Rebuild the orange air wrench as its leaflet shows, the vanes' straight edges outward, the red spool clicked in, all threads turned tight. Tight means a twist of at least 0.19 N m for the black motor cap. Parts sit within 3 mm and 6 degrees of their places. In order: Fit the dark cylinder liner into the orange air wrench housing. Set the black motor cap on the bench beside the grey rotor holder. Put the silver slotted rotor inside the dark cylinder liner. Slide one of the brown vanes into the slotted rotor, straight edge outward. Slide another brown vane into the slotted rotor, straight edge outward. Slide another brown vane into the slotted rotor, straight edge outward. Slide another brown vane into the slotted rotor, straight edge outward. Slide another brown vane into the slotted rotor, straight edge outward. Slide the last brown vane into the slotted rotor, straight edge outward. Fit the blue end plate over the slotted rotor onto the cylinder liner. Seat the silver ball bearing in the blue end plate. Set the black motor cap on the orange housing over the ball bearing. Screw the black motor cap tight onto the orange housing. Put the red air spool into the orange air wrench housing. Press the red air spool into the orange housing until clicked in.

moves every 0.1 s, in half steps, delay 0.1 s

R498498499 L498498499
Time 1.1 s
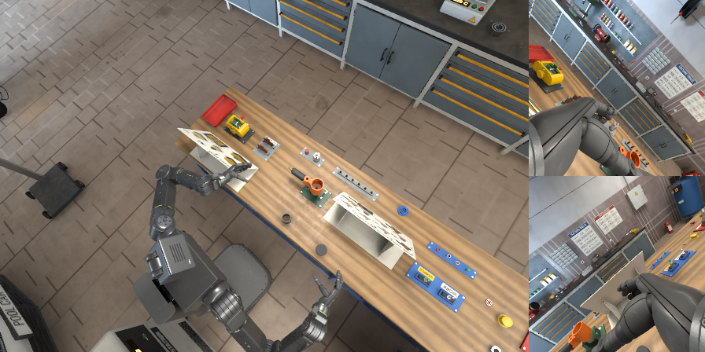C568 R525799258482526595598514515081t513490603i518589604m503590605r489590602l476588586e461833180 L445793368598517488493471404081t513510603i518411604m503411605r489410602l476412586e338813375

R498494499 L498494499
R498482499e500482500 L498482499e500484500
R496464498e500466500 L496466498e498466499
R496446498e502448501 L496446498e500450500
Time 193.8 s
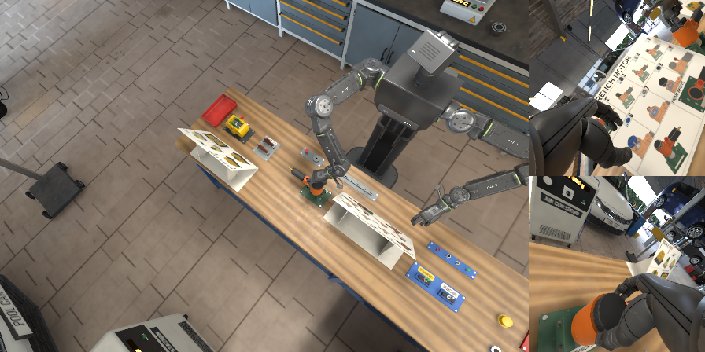C568 R526844369500600500400500491058t514504605i520574605m505575605r491536547l482535543e524752425 L634833317478594474585531542034t512484604i520438606m506438605r491466555l482467550e725759355

R501498506498356499500m501503500r500499505l500498504e421560640
R497498505498354499500t499499500r500499504l500499503e436560635
R495498504497358501500l501499505e457540610
R495496504494378501500r500500502e476518577
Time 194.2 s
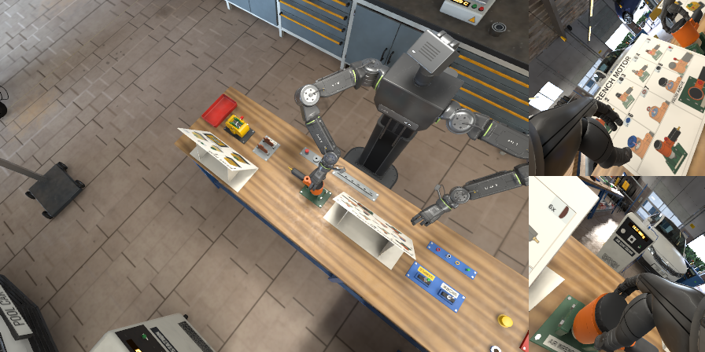C568 R526845370501600502444502417065t513500605i520578605m505578605r492534552l481533546e511760449 L634833317478594474585531542034t512484604i520438606m506438605r491466555l482467550e725759356

R499496502496402499500r500500502l501499503
R502498501497422498500
R502498501498430496500r500500502l500500501e516438465
R497496501497440498500e517446463
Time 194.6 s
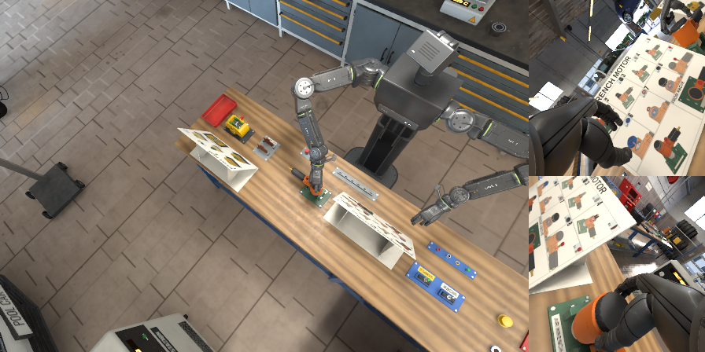C568 R527845370500600502498502400065t513500605i520578605m506578605r492534554l482532550e511756451 L634833317478594474585531542034t512484604i520438606m506438605r491466555l482467550e725759356

R494494498496448499500
R494494498496456502500r500500501
R499498502497456501500
R499498504498456499500
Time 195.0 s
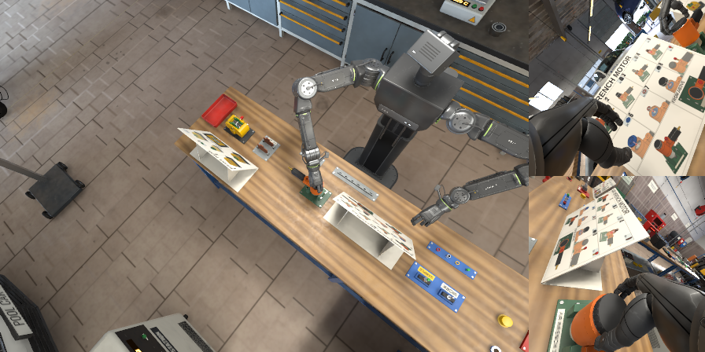C568 R526844369500600501524501403066t513500605i520578605m506579605r492534555l482533550e511755450 L634833317478594474585531542034t512484604i520438606m506438605r491466555l482467550e725759356

R498498506498456499500e493578529
R499498504500454500500
R499500504500428500500
R501500503500396500500
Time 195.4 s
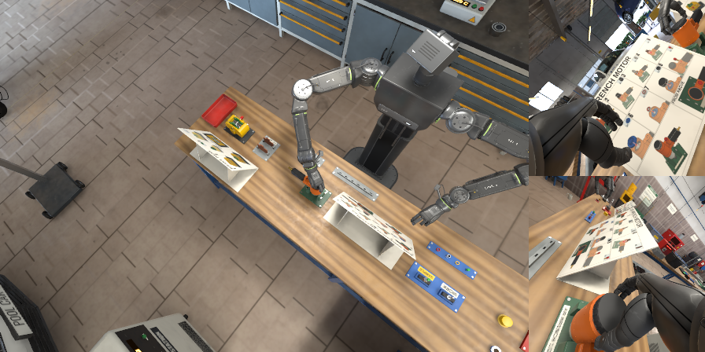C568 R526844370500600501551501414066t513500605i520578605m506579605r492534555l482533550e510769455 L634833317478594474585531542034t512484604i520438606m506438605r491466555l482467550e725759355

R503500502498370499500e531552420
R503498502497360498500t499502500i500498500m500497500
R503498502497382498500t499504500i500495500m500495500e542514399
R504496501499412497500i500495500m500495500
